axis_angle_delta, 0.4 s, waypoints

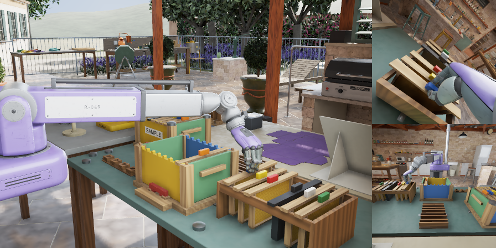R 677 -330 946, 0 0 -100, 1 -100 0, 8, tips 15 40 123, 21 63 123, 3 64 125, -12 66 120, -28 68 108. Base. Camera -246 -1086 1398, 62 74 -25, 76 -65 0

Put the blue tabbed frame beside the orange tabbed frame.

position: 0.0 0.1 9.1; gripper: 0.0; thumb: 0.2 0.8 -0.6; index: -0.1 -1.1 -0.3; middle: 0.1 -0.7 -0.2; ring: 0.0 0.0 0.0; little: 0.0 0.0 0.0
base: 0.0 0.0 0.0
